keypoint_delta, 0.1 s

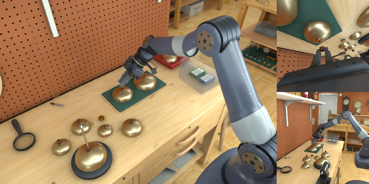R -91 621 750, -62 77 -15, 25 1 -97, 15. Base. Camera 715, -2 67 74, 100 2 0

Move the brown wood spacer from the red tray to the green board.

R500507500503500486495500516 B500500500
